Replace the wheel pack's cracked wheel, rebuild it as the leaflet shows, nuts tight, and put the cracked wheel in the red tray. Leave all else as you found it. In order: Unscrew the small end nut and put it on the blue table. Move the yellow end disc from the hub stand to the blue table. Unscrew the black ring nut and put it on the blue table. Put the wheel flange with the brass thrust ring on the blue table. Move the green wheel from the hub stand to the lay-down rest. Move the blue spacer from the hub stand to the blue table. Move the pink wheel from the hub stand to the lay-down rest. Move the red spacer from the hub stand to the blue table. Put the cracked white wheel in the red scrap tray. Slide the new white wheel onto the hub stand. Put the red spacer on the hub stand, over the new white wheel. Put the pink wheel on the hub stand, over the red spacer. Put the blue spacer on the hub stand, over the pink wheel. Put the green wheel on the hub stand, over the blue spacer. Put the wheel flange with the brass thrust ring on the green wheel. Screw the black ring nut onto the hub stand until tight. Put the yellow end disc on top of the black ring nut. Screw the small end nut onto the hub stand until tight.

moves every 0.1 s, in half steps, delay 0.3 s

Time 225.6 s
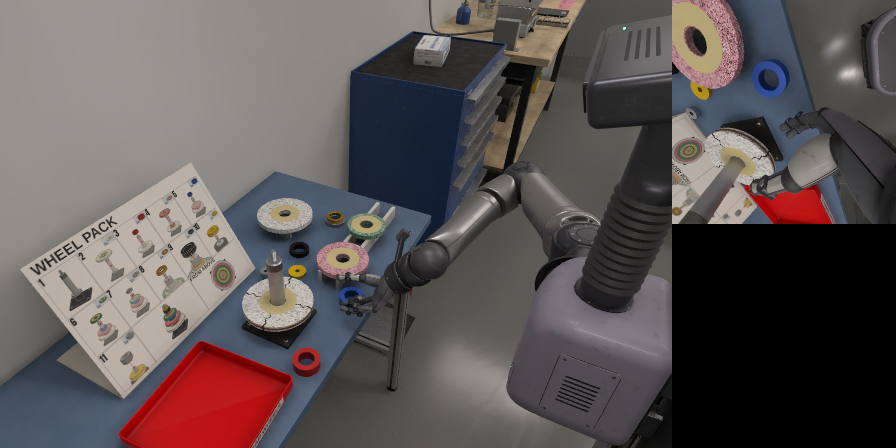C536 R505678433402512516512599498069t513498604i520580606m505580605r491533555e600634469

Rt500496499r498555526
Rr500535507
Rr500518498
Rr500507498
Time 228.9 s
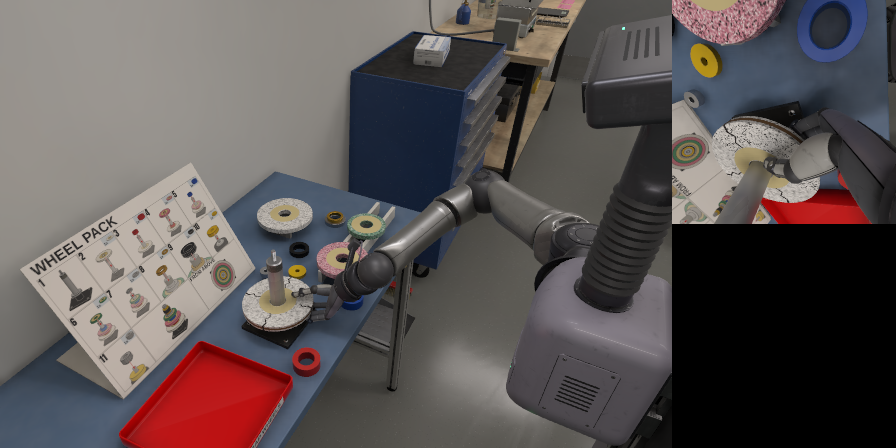C536 R481688437402512516512599498013t513526604i518552605m503552606r489551603e580637465

R502496498504500532500t500505498i500497499m500496498r500498499
R504496498507500542500t502516493i499489496m500491496r500496499
R504494498507500545500t503527486i499483493m501486494r501495498
R504494496507500545500t504529484i499482492r501495498
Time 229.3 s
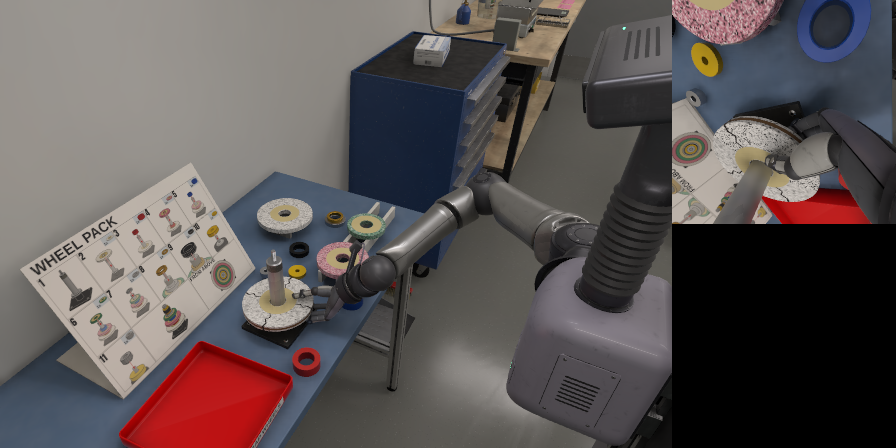C536 R481688437401503516503600499010t513529605i518553605m503552606r489553603e582640465

R504490496507500543500t504529485i500483493
R506484497506500532500r500497499
R504476498r500498500
R504462498502500504500i497485494e508494503
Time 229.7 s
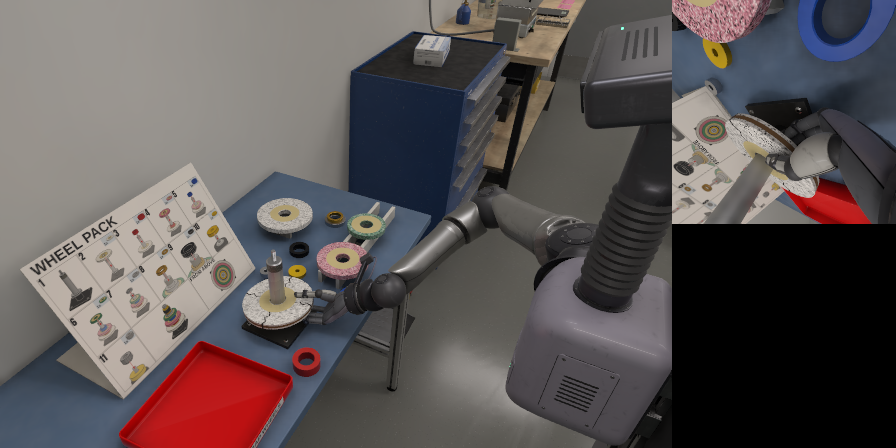C536 R481687437404476516476597503008t513530604i517550604m504551605r490550601e587649464

R504448498500500498500
R504434500500500498500t504530484r500496499
R502422500
R502416498
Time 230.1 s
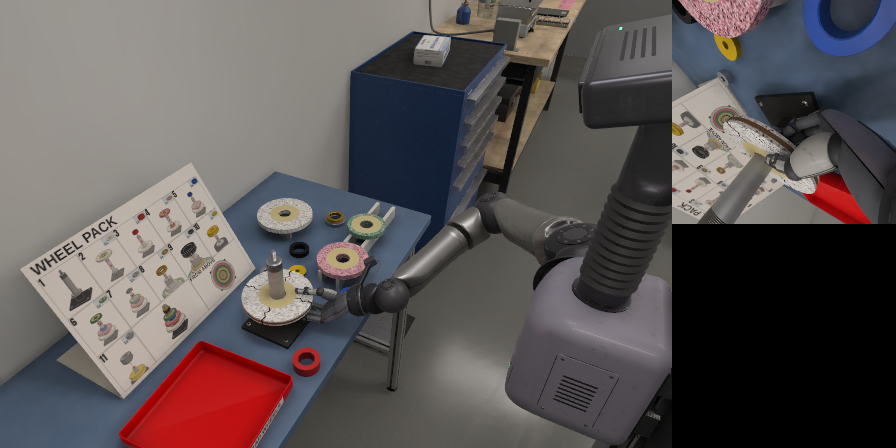C536 R482682437405471515472596504008t513530604i519550605m505551606r490551602e588649464

R504412498
R502412498
R502412498
R502414498
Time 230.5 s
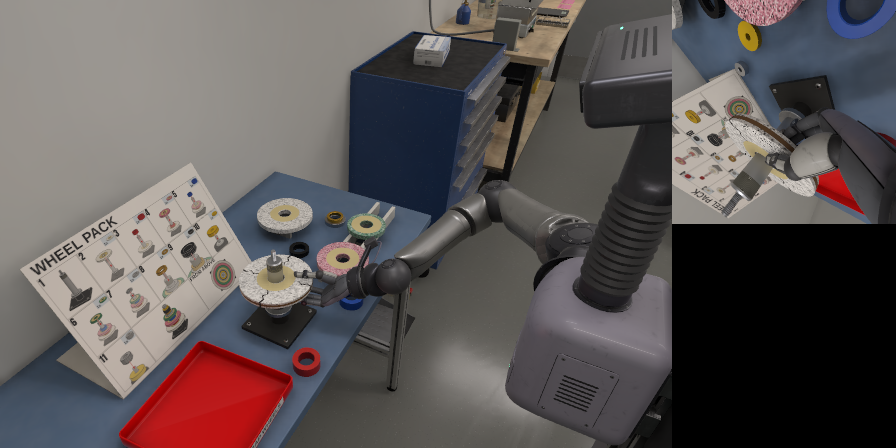C536 R482669437405472515473596504008t513530604i518550605m504551605r489551602e589642466

R502416498
R503416494
R504420483500498502500
R512444448500494502500
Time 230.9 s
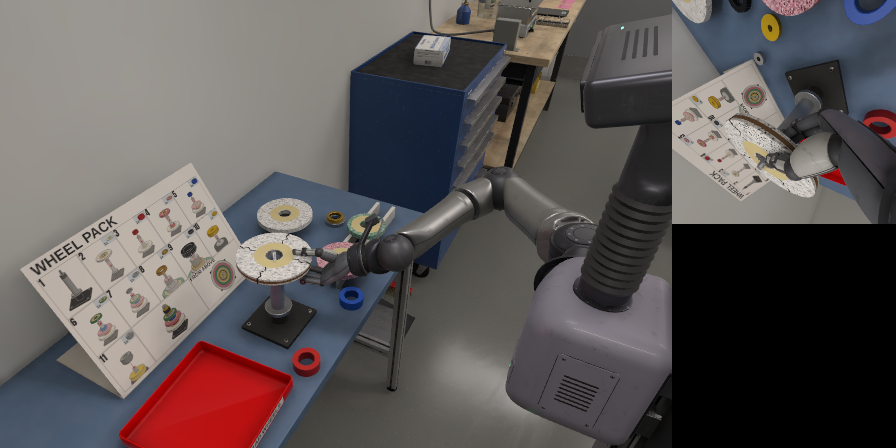C536 R482654437405472515472596504008t514530604i518551605m504551605r489550602e590635468

R521476415500492500500
R520508391500488500500e454518489
R514530388500486500500
R500554393500484500500
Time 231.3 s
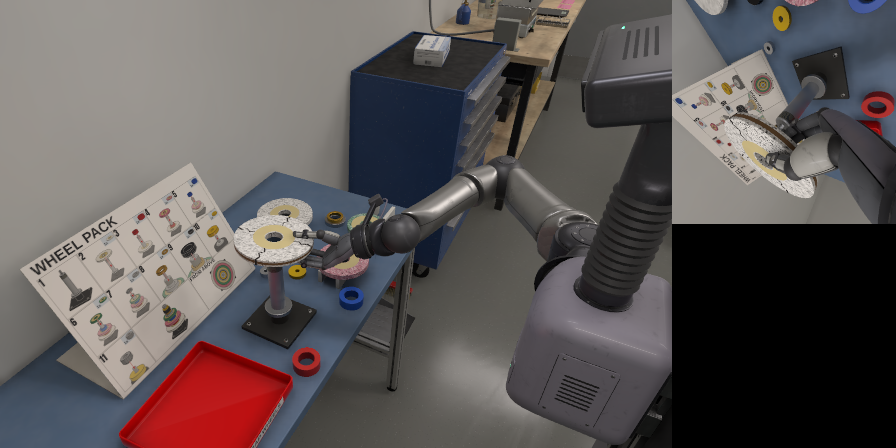C536 R484644430405472513473596503008t514530604i518551605m504551605r489550602e588630468

R489568403500484500500
R484576407500484500500
R482580407500484500500
R482580409500484500500
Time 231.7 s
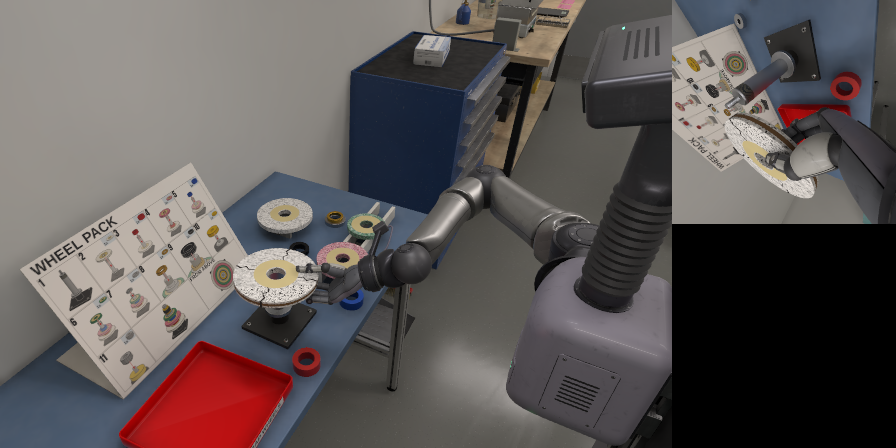C536 R484653410404473504473596501008t514530604i518551605m504551605r489550602e577636464

R482578411500484500500
R483568421500486500500t502529484i499483493r501496499
R486556433500488500500
R491532459
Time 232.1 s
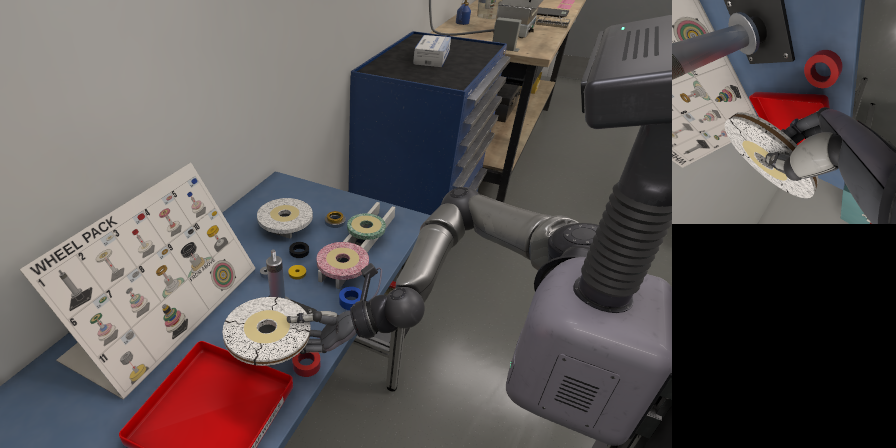C536 R481668394404474494474597498008t514530604i518551605m504551605r489550602e566646457

R498514480
hold
hold
hold
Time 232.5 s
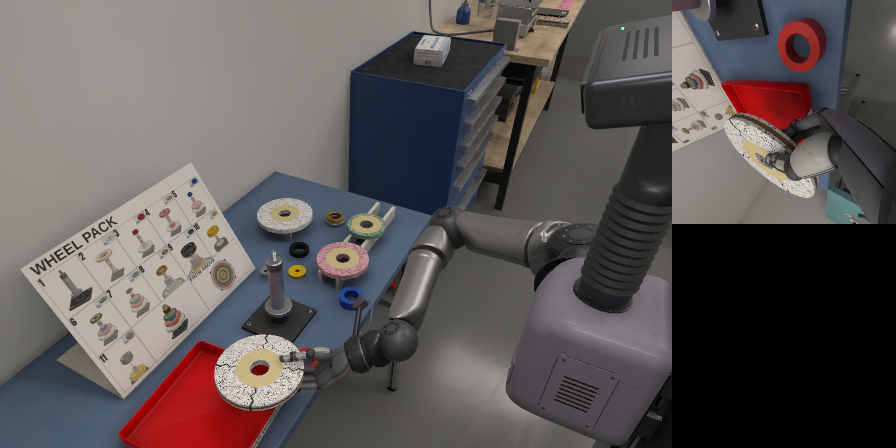C536 R479675385404474489475597497008t514530604i518550605m504551605r490550602e561651451

hold
hold
hold
R502494500
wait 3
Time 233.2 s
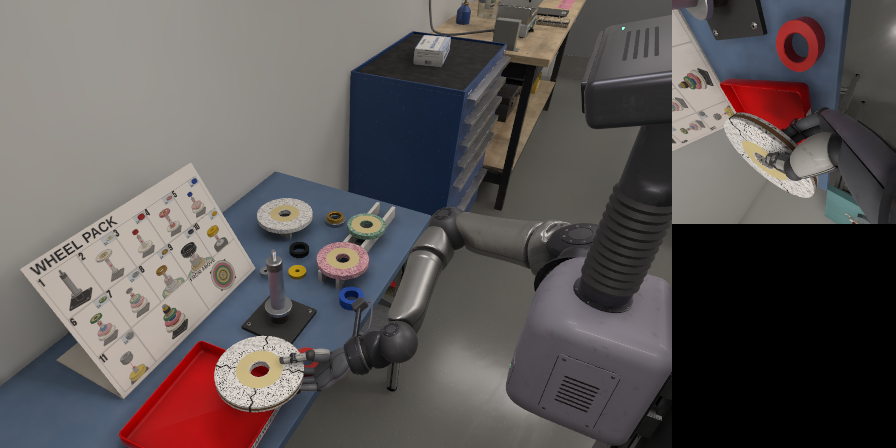C536 R479675385404475489475597497008t514530604i518550605m504551605r490550602e561651451

B501501500
B508505500
B519513500
B531522500
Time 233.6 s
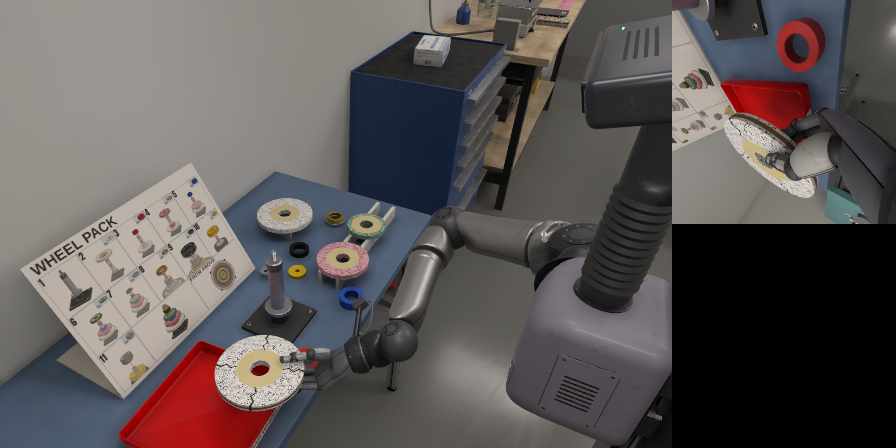C536 R479675385404475489475597497008t514530604i518550605m504551605r490550602e561651451

B539528500
B542530500
B538527500
B529520500
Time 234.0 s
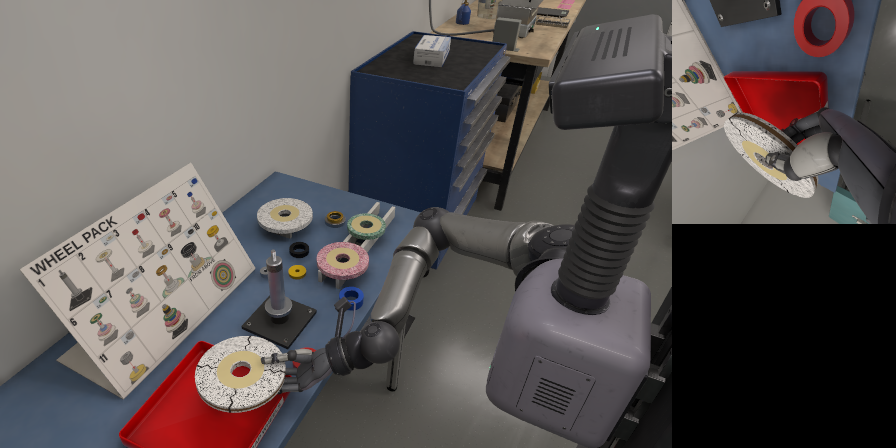C536 R465675383404475489475597497008t514530604i518550605m504551605r490550602e546651450

B516511500
hold
hold
hold
